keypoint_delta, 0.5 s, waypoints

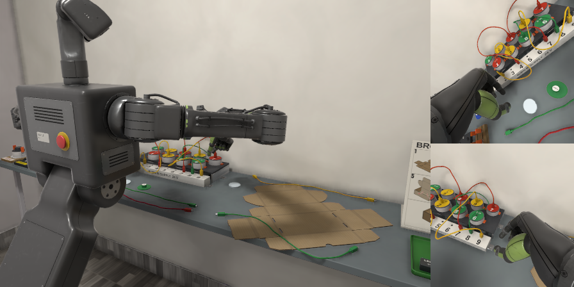R -14 367 1234, -40 89 24, 48 -2 88, 9, tips 15 30 124, 15 64 125, 6 44 74, -10 41 66, -22 39 60. L -400 369 1319, -8 100 5, -49 1 -87, 9, tips 15 -30 124, 15 -64 125, 6 -44 74, -10 -40 66, -21 -39 60. Base. Camera 1339, 0 26 97, 100 0 0

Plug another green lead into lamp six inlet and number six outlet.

R511489351610526434612528433t500500500i499500500m500500500r500500500l500500500 L501500501501500503496500495t500500500i500500500m500500500l500500500 B500500500
